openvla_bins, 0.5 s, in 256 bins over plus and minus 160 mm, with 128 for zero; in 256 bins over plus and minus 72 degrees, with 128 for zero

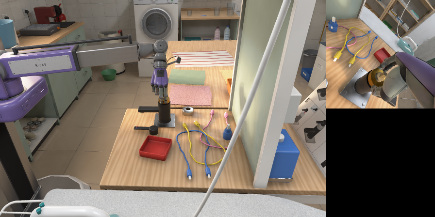R 4 -48 1145, 2 86 51, -3 51 -86, 43, tips 16 18 122, 25 76 123, 5 76 123, -8 28 69, -16 30 60. Base. Camera 670, -3 -86 -51

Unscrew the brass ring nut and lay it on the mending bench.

128 129 128 126 37 75 77 128 128 128 128 128 128 128 128 128 128 128 126 127 129 127 128 128 128
